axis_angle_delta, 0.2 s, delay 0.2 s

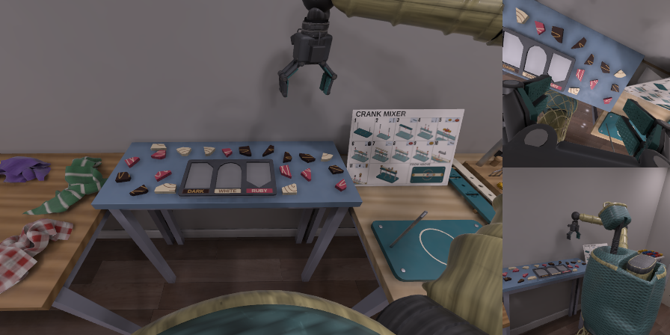R 655 -335 303, -3 1 -100, -15 -99 0, 112. Head -16 44. Camera 129 -24 565, 69 -20 -69, -28 -96 0

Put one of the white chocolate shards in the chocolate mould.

position: -1.4 -2.3 -5.4; rotation: 0.05 -0.04 -1.00 7.7
